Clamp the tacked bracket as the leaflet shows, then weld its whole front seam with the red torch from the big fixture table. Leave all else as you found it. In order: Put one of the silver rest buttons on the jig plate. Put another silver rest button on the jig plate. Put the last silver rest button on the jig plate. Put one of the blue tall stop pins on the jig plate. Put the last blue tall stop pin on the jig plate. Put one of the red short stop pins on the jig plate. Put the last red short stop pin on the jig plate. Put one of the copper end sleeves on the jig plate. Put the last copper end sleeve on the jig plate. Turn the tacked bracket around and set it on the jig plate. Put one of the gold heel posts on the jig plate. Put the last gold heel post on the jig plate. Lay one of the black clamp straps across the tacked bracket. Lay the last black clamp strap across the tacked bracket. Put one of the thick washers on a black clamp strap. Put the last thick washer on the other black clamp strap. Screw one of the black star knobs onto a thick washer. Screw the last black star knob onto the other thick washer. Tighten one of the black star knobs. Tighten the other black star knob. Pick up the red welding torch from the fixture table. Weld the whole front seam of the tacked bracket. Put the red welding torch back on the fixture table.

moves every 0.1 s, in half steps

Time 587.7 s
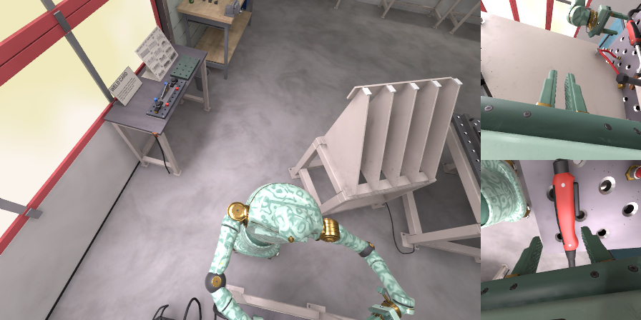C561 R538818190500600505490505401062e489758240 L641751199407500464500600500014e698796275

hold
R500500500500500500500
R498500501
hold
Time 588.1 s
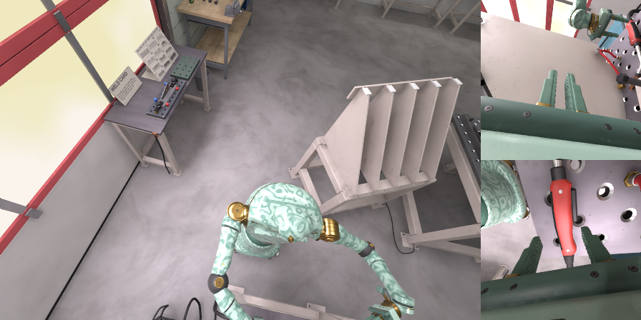C561 R539819189500600505490505401062e491759240 L641751199407500464500600500014e698796275

hold
hold
hold
R500498500
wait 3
R481514502501498514500
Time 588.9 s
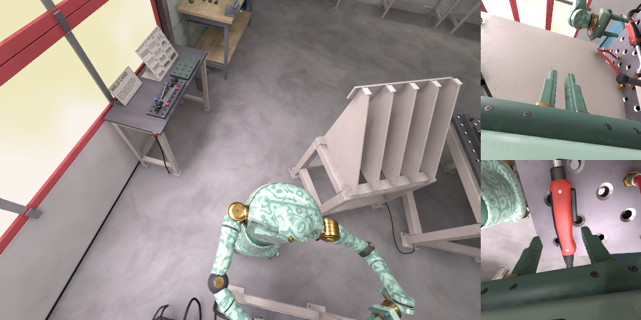C561 R538819189499600505490505401062e491759240 L641751199407500464500600500014e698797275

R464530505503496530500
R456538506502496539500
R458542507502498539500
R471544505502498526500
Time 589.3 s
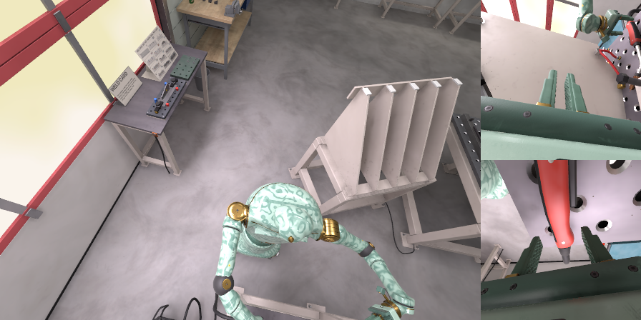C561 R530828190473596508490505401062e497758239 L641751199407500464500600500014e698797275

R488542504
R497540502
R498536501
R500522500
